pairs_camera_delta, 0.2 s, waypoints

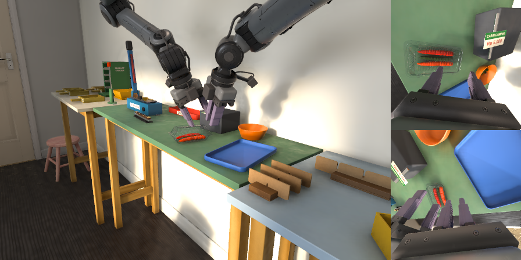R 53 -33 760, -17 79 59, 38 60 -70, 18. L 13 -43 848, 40 82 42, 82 -52 23, 60. Base. Camera 276, 1 -96 -28

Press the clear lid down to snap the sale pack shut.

R: position x=+0 y=+0 z=+1 rotation rx=-0.2 ry=+0.0 rz=-0.1 | L: position x=+1 y=+9 z=+3 rotation rx=+0.0 ry=+0.0 rz=-0.1 | base forward=+0 left=+0 turn_left=+0.0
